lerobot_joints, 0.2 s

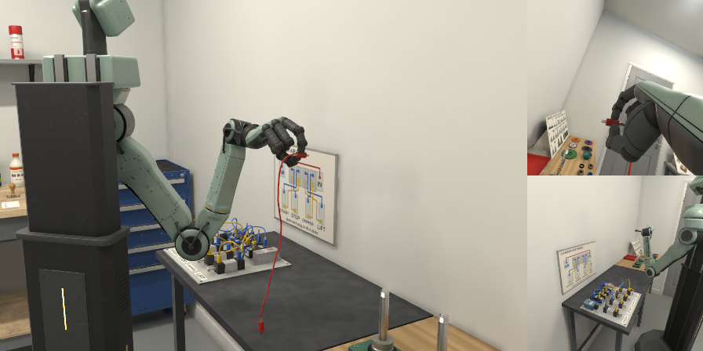R joints 76 28 135 -60 -83 32, 5 -552 461, -43 -68 -59, -60 -27 75, 0, tips 22 41 129, 29 67 131, 8 54 76, -14 51 68. Torso joints 668. Base. Camera -1187 -768 651, 95 24 -19, 25 -97 0
{"j1.pos": 76.2, "j2.pos": 27.9, "j3.pos": 135.4, "j4.pos": -59.9, "j5.pos": -82.6, "j6.pos": 31.6, "grip.pos": 0, "thumb_x.pos": 22.1, "thumb_y.pos": 40.9, "thumb_z.pos": 129.1, "index_x.pos": 29.5, "index_y.pos": 66.6, "index_z.pos": 130.7, "middle_x.pos": 8.2, "middle_y.pos": 54.1, "middle_z.pos": 75.7, "ring_x.pos": -13.5, "ring_y.pos": 51.3, "ring_z.pos": 67.7, "t1.pos": 668.4, "forward.pos": 0.0, "left.pos": 0.0, "turn_left.pos": 0.0}

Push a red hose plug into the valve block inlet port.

{"j1.pos": 75.3, "j2.pos": 31.6, "j3.pos": 134.3, "j4.pos": -62.7, "j5.pos": -83.7, "j6.pos": 28.5, "grip.pos": 0, "thumb_x.pos": 26.1, "thumb_y.pos": 50.9, "thumb_z.pos": 124.1, "index_x.pos": 25.5, "index_y.pos": 59.6, "index_z.pos": 126.7, "middle_x.pos": 8.2, "middle_y.pos": 54.2, "middle_z.pos": 75.6, "ring_x.pos": -13.5, "ring_y.pos": 52.3, "ring_z.pos": 66.7, "t1.pos": 668.3, "forward.pos": 0.1, "left.pos": 0.0, "turn_left.pos": 0.0}
